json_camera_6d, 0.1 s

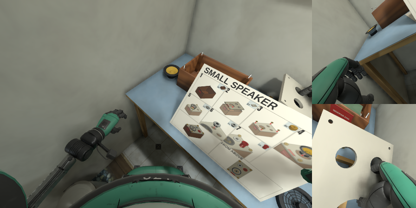R 651 6 507, 9 68 73, -44 -63 64, 27, tips 12 23 123, 23 67 123, 7 63 122, -10 43 55, -22 42 50. L -172 94 582, 15 19 97, -34 93 -13, 46, tips 15 -17 124, 21 -77 125, 4 -77 125, -13 -77 121, -27 -79 109. Base. Head 0 50. Camera 528, -1 -56 -83
{"right": {"position": [0.651, 0.006, 0.507], "rotation": [-0.895, 0.378, -0.235, -0.435, -0.633, 0.640], "gripper": 0.027, "thumb": [0.012, 0.023, 0.123], "index": [0.023, 0.067, 0.123], "middle": [0.007, 0.063, 0.122], "ring": [-0.010, 0.043, 0.055], "little": [-0.022, 0.042, 0.050]}, "left": {"position": [-0.172, 0.094, 0.582], "rotation": [0.927, 0.313, -0.208, -0.343, 0.931, -0.127], "gripper": 0.046, "thumb": [0.015, -0.017, 0.124], "index": [0.021, -0.077, 0.125], "middle": [0.004, -0.077, 0.125], "ring": [-0.013, -0.077, 0.121], "little": [-0.027, -0.079, 0.109]}, "base": [0.000, 0.000, 0.000], "head": [-0.002, 0.872]}

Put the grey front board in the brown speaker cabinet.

{"right": {"position": [0.642, -0.001, 0.492], "rotation": [-0.899, 0.367, -0.239, -0.425, -0.598, 0.680], "gripper": 0.012, "thumb": [0.016, 0.065, 0.104], "index": [0.022, 0.050, 0.119], "middle": [0.006, 0.058, 0.120], "ring": [-0.010, 0.043, 0.055], "little": [-0.021, 0.042, 0.051]}, "left": {"position": [-0.173, 0.095, 0.582], "rotation": [0.927, 0.313, -0.208, -0.343, 0.931, -0.127], "gripper": 0.046, "thumb": [0.015, -0.017, 0.124], "index": [0.021, -0.078, 0.126], "middle": [0.004, -0.078, 0.125], "ring": [-0.013, -0.077, 0.121], "little": [-0.028, -0.079, 0.109]}, "base": [0.000, 0.000, 0.000], "head": [-0.002, 0.872]}
